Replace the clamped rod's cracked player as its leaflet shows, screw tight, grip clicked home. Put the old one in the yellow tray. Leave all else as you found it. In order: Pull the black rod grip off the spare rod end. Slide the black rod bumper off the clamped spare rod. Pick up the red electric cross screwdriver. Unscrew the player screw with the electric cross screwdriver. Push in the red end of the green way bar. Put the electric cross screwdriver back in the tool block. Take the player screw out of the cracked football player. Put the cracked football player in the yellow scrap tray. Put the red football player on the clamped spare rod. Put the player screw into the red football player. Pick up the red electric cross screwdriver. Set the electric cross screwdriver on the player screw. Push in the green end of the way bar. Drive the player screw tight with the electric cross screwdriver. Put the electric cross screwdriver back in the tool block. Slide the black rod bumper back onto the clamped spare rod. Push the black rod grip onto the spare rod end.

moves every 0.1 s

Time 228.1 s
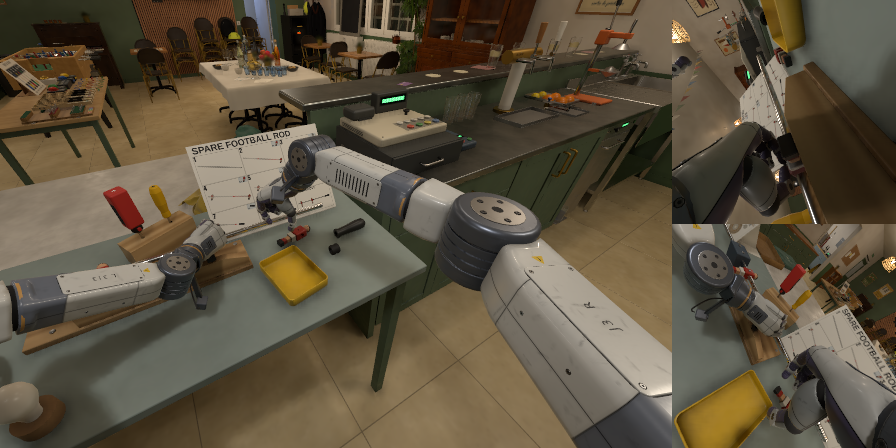C538 R466603386504600509408500540030t515516624i515577625m507544574r490541566l479539559e547556318 L410623398438531572426505433000t517465606i519446608m507457568r490460560l479460555e380568288 E502538

L500496500i501507496m500500497r500499497l500499498
L500492500t501496498i501505497m500500497l500499498
L500489500t501497499i501504498m500499498
L500485500t500497499r500498499
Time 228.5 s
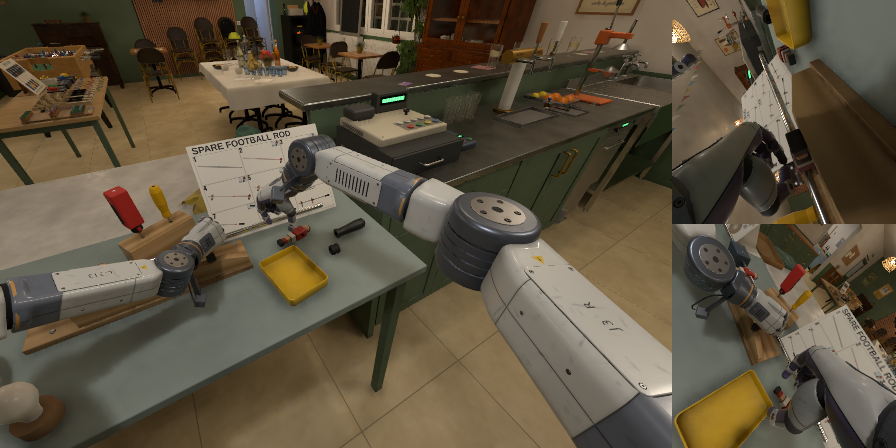C538 R466603386504600509408500540030t515516624i515577625m507544574r490541566l479539559e547556318 L410620398438531572426505433000t518465606i519446608m507456565r490459558l478459553e380566287 E502538

L500484501r500499500e498489500
L500486501m500500501
L500490500
L500495499
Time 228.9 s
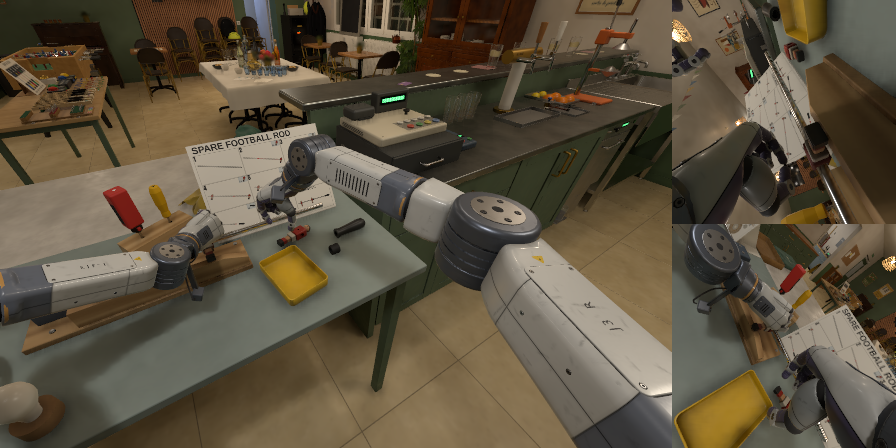C538 R466603386504600509408500540030t515516624i515577625m507544574r490541566l479539559e547556318 L410615398438531572426505433000t517465607i519446608m507456566r490458558l478459553e379563287 E502538

hold
hold
hold
L498491497
L495482493
